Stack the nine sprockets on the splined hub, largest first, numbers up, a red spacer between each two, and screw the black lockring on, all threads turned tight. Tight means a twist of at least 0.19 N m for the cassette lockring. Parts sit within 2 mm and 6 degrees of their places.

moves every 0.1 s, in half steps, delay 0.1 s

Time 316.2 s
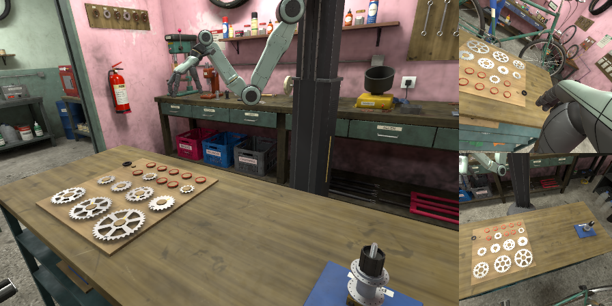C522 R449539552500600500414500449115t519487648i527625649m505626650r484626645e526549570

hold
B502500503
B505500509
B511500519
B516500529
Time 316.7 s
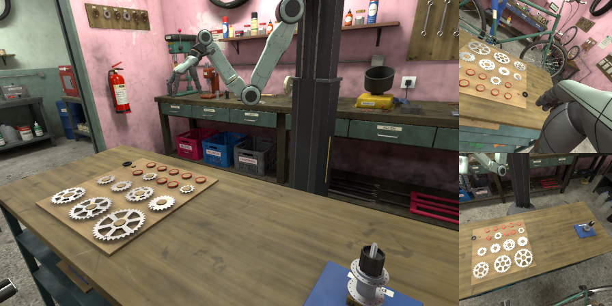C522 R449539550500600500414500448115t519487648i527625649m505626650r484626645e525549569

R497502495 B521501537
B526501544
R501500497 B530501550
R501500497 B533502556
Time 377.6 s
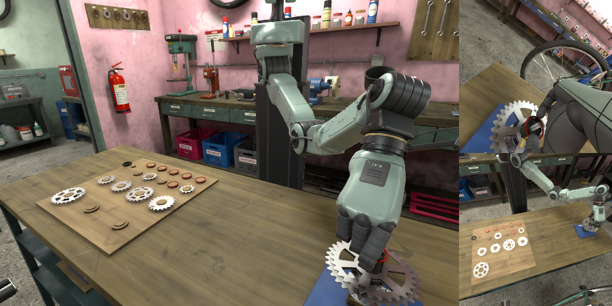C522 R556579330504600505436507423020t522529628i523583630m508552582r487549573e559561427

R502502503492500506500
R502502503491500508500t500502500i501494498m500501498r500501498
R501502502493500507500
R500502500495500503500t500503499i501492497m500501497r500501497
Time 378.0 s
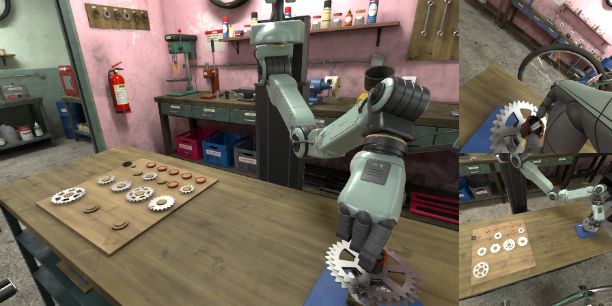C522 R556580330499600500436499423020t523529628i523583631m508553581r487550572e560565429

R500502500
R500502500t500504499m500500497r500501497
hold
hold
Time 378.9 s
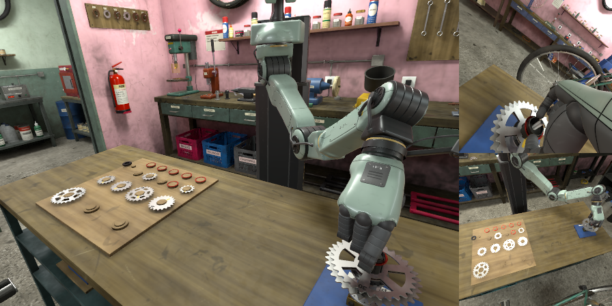C522 R556581329498600499436498423020t523529629i523582630m508553577r487552568e561567430

R500514500
R500510500
hold
R501502502
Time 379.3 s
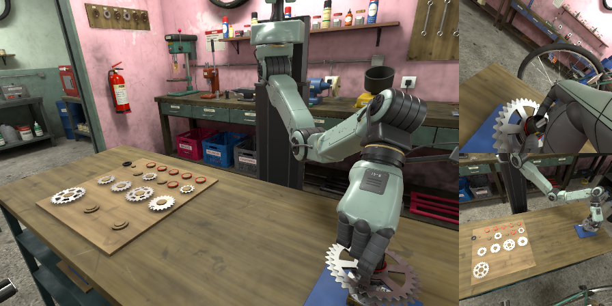C522 R556584329498600499436498423020t523529629i523582630m508553577r487552568e561568431

hold
hold
Rt500503498i501495498
Rt500501500i500498500
Rt500499500i500501500
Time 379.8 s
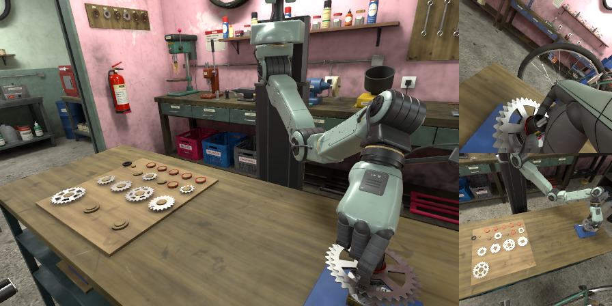C522 R556585329498600499436498423020t523529629i523583630m508553577r487552568e561568431

hold
Rt500498500i500501500
Rt500498500i500501500
Rt500498500i500502500
hold
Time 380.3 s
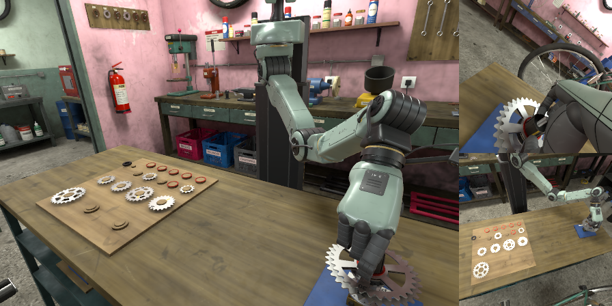C522 R556585330498600499436498423023t523526629i523584631m508553577r487552568e561568431

R499496498i500502500m500499506r500498505
R499486498m500498508r500497508
R498472501m500499509r500497508
R498450501500502500500t499500500m500500507r500499506
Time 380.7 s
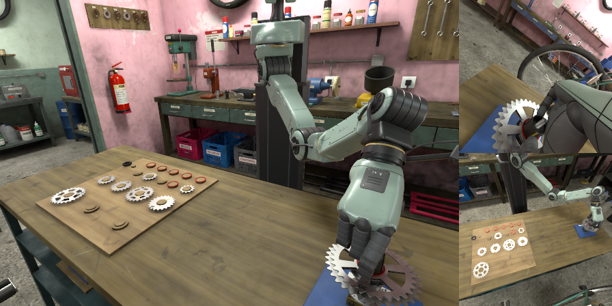C522 R556583329498600499436498423024t523526629i523586631m508552583r487549574e561568431

R492434506500506500500r500500504
R458448524500510500500
R423474543500514500500m500501501
R401496554502516499500r500500501
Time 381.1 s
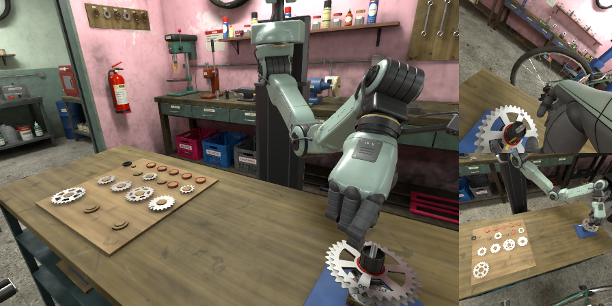C522 R550571333498600498432497427024t522526629i523586631m508552589r487548579e560563429

R395510555503516501500
R396516557501516502500
R396516557501516502500
R394516558502516499500
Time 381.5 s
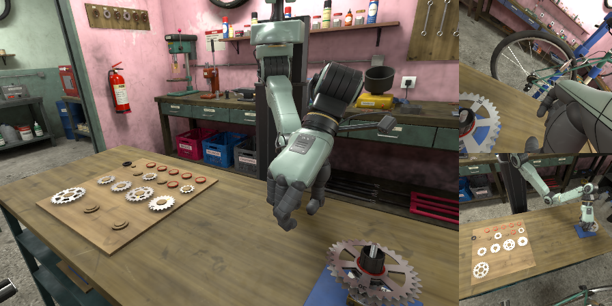C522 R530572344498600498424497435025t522526629i523586631m508553589r487548580e549572433

R394516558502518499500
R396516557501518502500
R398514556501516502500
R398514556503516501500
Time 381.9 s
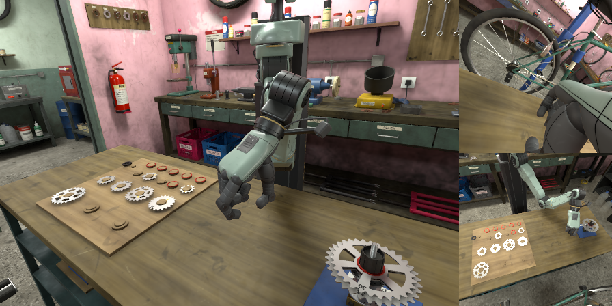C522 R504576358498600498416497446025t522526629i523586631m508553589r487548580e538580438

R398514556503516501500
R398514556500516500500
R399514558500516500500
R399514558501516502500
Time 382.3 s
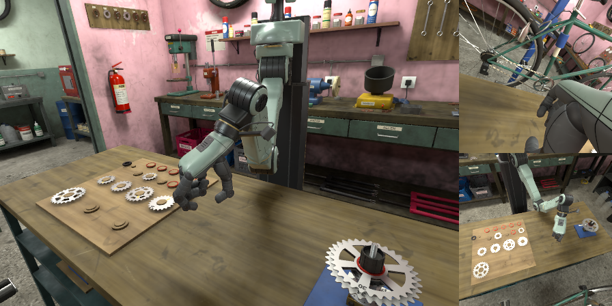C522 R481579371499600499410498457025t522526629i523586631m508553589r487548580e526584444

R398514556501516502500
R399514555501516502500
R399514555500516500500
R399514555500516500500
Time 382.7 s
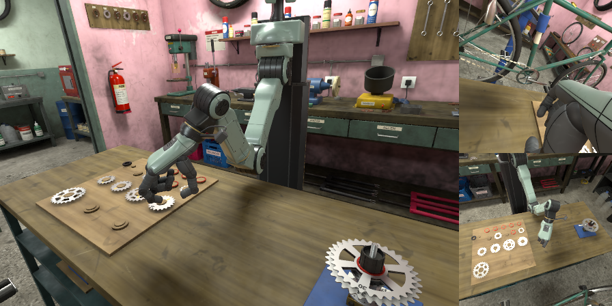C522 R459582383498600499405498468025t522526629i523586631m508553589r487548580e515587451

R399514558501516502500
R399514558501516502500
R398514556500516500500
R398512556498516501500
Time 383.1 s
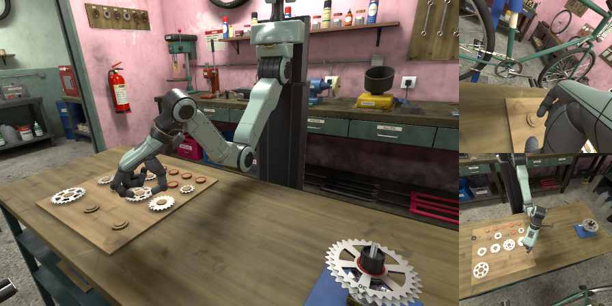C522 R436586396499600500402499480025t522526629i523586631m508553589r487548580e504587457

R399512558499518503500
R399512555501518502500
R399514555501516502500
R398514556499516503500
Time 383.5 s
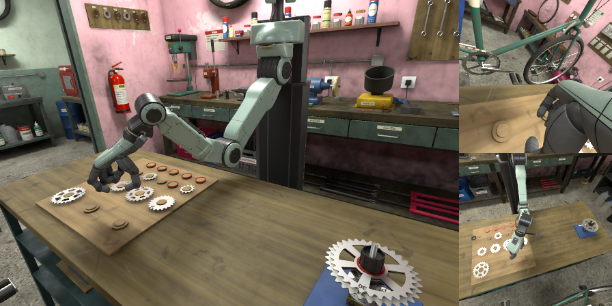C522 R413589408499600500400499493025t522526629i523586631m508553589r487548580e493584463

R400514556498516501500
R400512556498516501500
R399512555499516503500
R399512555499516503500
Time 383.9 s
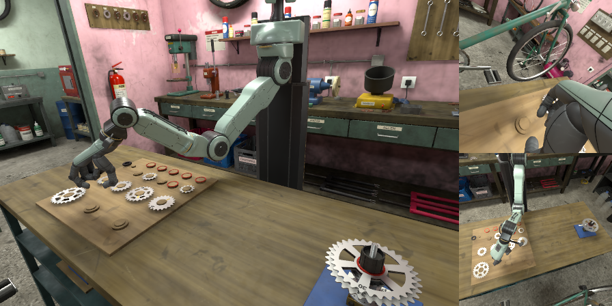C522 R391592421499600500400499505025t522526629i523586631m508553589r487548580e482579468

R399512555499516503500
R403512553499516503500
R408512549499514503500
R420516543499512503500
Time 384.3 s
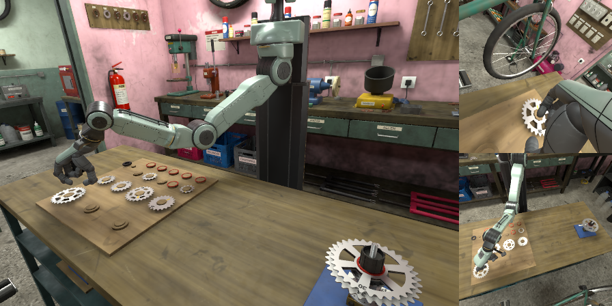C522 R369595433499600500401499517025t522526629i523586631m508553589r487548580e471568473

R435520535499510503500
R444522529499508503500
R464526518499506503500
R485530506
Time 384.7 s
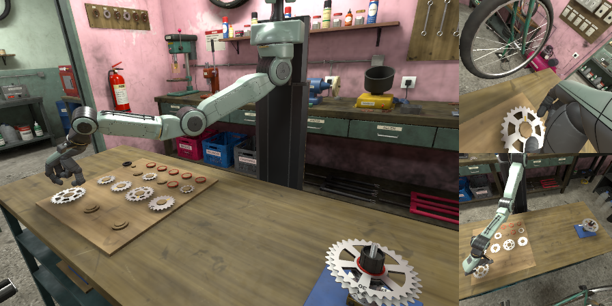C522 R354600441499600500403499524025t522526629i523586631m508553589r487548580e462556476

R496520498
hold
hold
R502500499
